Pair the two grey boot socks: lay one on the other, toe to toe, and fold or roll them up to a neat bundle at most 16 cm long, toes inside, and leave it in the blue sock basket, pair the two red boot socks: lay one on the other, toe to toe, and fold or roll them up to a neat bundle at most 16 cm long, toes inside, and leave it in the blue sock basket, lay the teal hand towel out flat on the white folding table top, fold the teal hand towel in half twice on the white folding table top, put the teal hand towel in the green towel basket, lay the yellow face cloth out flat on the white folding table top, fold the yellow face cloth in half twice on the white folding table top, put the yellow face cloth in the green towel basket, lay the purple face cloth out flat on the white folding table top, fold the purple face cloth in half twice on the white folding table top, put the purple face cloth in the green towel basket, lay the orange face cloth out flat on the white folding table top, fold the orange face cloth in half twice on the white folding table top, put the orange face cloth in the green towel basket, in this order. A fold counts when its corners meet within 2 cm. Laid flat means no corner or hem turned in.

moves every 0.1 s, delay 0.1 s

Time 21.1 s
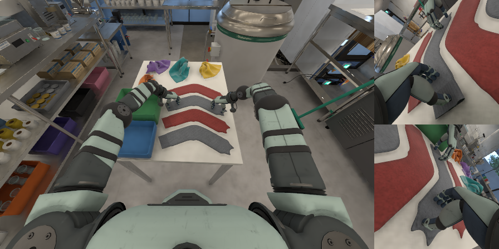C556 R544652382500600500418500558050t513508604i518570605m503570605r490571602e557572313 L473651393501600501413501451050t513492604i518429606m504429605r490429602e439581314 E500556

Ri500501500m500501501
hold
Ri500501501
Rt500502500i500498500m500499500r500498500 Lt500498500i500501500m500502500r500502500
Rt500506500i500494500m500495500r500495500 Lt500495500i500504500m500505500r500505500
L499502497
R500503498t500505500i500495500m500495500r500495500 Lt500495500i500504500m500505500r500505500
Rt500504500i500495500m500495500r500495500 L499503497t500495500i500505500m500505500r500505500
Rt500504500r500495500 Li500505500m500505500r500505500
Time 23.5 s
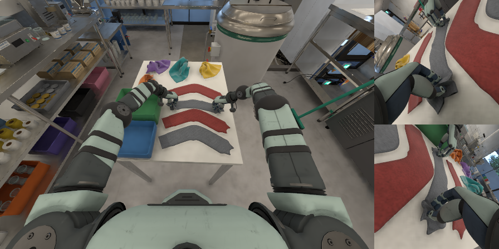C556 R544652382500600500418500558011t512528605i517552605m504553605r490543603e557572313 L473651392501600501413501451005t512472605i518455606m503454606r490456602e439580314 E500556

R502503497t500506500i500494500m500495500 Lm500505499
Rt500506500i500494500m500494500r500498500 Lt502483494i498510496m501506497
Rt500507499i500493499m500494499 Lt504468485i497519491m501511494
Rt500508499i500492498m500493499 L499503497t506459476i496525486m501514492
R502503497t500507499m500498499
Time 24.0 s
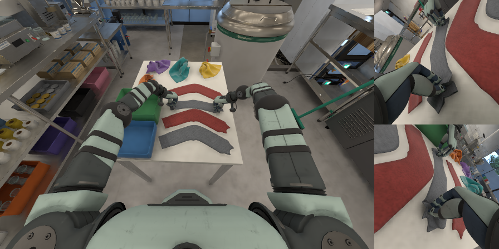C556 R544652382500600500418499558002t512533606i518547607m504548606r489539603e557572313 L473651393501600501413501451001t512470605i517457606m504458606r489461603e439580314 E500556

Rt502518493i499489496m500494497
Rt504533485i498480492m500489495 L499502498
R501503498t506542475i497474487m500485493 Lt506461477
hold
L499503497
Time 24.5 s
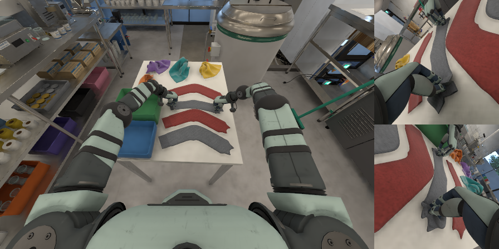C556 R544652382500600500418500558000t512535606i518545606m504546606r489539603e557572313 L473651393501600501413501451000t513470605i518457606m505458606r489461603e439580314 E500556

Ri497475487
hold
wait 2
L499502497
hold
hold
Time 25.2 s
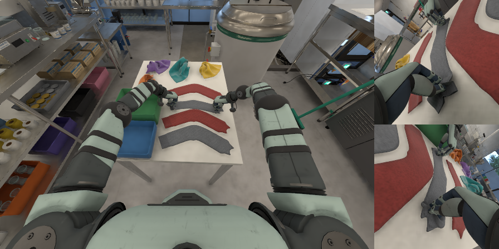C556 R544652382500600500418500558000t513535606i518545606m507546606r489539603e557572313 L473651392501600501413501451000t513470605i518457606m505458606r489461603e439580314 E500556

R501502497 L499503498
hold
hold
L499502497
R501503498
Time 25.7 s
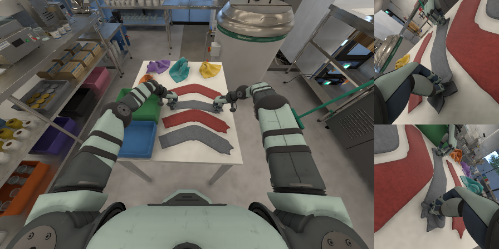C556 R544652382500600500418500558000t513535606i518545606m507546606r489539603e557572313 L473651393501600501413501451000t513470605i518457606m505458606r489461603e439581314 E500556

hold
R501503497
hold
L499503497
R501502497
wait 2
R501499498 L499500497
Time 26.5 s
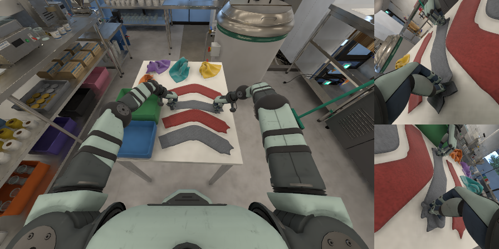C556 R544652382500600500418500558000t513535606i518545606m507547606r489539603e557572313 L473651392501600501413501451000t513470605i518457606m505458606r489461603e439580314 E500556

R501495498 L499496497
R501486498500501500500 L499488498499501501500
R499477497 L500479498
R498470496 L501472496
R498467495 L501468495
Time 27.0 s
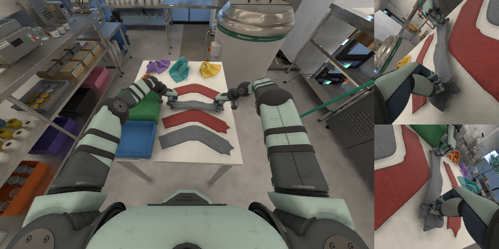C556 R544645381500600500419500559000t513535606i518545606m508547606r489538602e556567312 L473645392500600499412500452000t513470605i518457606m505458606r489461603e438576314 E500556

R497463495 L502464494500501501500
R496462494 L504462493500502501500
R495463492500499499500 L505463491500502500500
R495466490 L505466489
R493475489 L505475487500501500500
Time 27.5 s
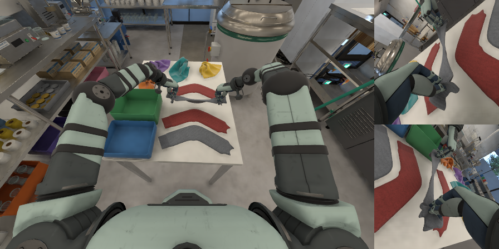C556 R542626379500600500419500558000t513535606i518545606m508546606r489538602e552552310 L475627389500600500411499454000t513470605i518457606m505458606r489461603e434560312 E500556

R494485489500499500500 L505484485500502500500
R495492486 L504492483
R495496483 L503496481
R495497478500499500500 L501497477500501500500
R497497473 L500497473
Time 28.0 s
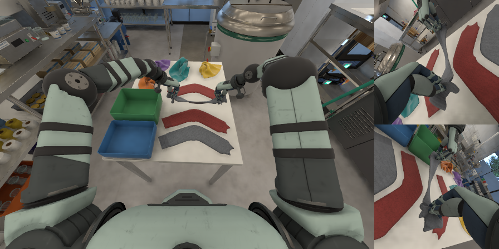C556 R539620372500600500418500557000t513535606i518545606m508546606r489538602e546542306 L478620381500600500411500455000t513470605i518458606m505458606r489461603e430550309 E500556

R498497469500499500500e489483490 L499498469500501500500e482487491
R498498466e492481488 L499498466e481488490
R498499462499499500500e495479486 L499498463499501500500e481487488
R498499460e494481486 L498499462e482487487
R499499461500499500500e495483486 L497499462500501500500e482489487
